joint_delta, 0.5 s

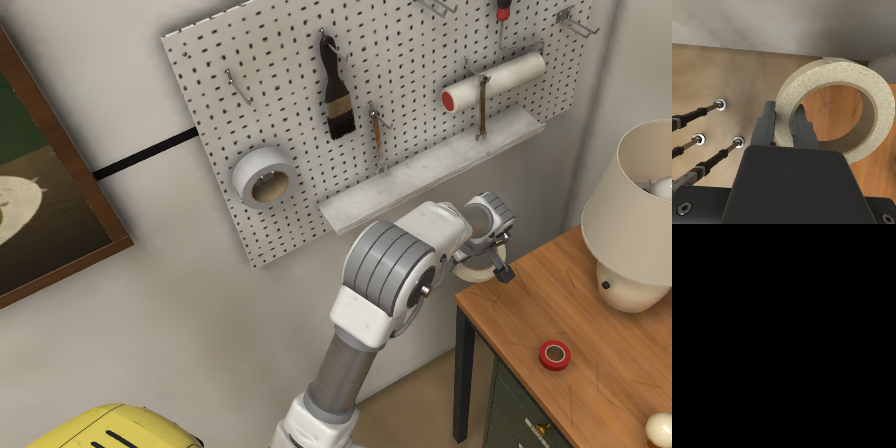R joints 77 31 11 103 20 41 -82, 281 -450 248, 35 0 -94, -1 -100 0, 15. Torso joints 454. Camera -307 -15 1295, 59 -21 -77, -48 -87 -13

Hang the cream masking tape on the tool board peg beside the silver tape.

R644350643638765517313485
